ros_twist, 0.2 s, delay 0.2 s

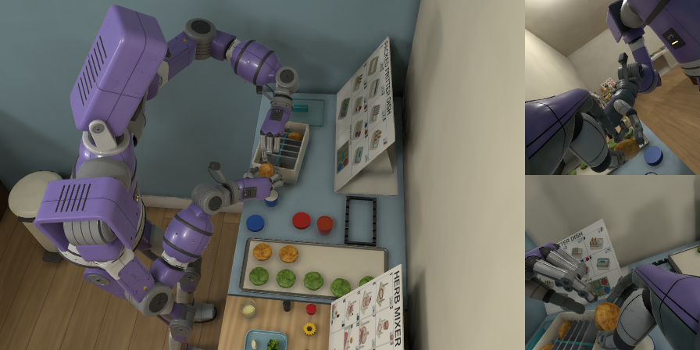R 378 145 140, 19 85 -50, 98 -22 0, 42, tips 15 17 124, 23 74 125, 6 75 125, -10 42 57. L 383 176 178, -11 -48 -87, 19 85 -50, 16, tips 15 -25 124, 15 -68 126, 7 -44 74, -10 -40 66. Base. Camera 512 -770 1395, -9 58 -81, 100 5 -8

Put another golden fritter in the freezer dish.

right_twist: {linear: {x: 0.002, y: 0.013, z: 0.021}, angular: {x: 0.00, y: 0.00, z: 0.00}}
right_gripper: {position: 0.027}
right_thumb: {thumb_x: 0.000, thumb_y: 0.000, thumb_z: 0.000}
right_index: {index_x: 0.000, index_y: 0.000, index_z: 0.000}
right_middle: {middle_x: 0.000, middle_y: 0.000, middle_z: 0.000}
right_ring: {ring_x: 0.000, ring_y: 0.000, ring_z: 0.000}
left_twist: {linear: {x: 0.000, y: 0.000, z: 0.000}, angular: {x: 0.00, y: 0.00, z: 0.00}}
left_gripper: {position: 0.007}
left_thumb: {thumb_x: -0.003, thumb_y: -0.023, thumb_z: 0.000}
left_index: {index_x: 0.000, index_y: 0.022, index_z: 0.000}
left_middle: {middle_x: 0.000, middle_y: 0.000, middle_z: 0.000}
left_ring: {ring_x: 0.000, ring_y: 0.000, ring_z: 0.000}
cmd_vel: {linear: {x: 0.000, y: 0.000}, angular: {z: 0.00}}
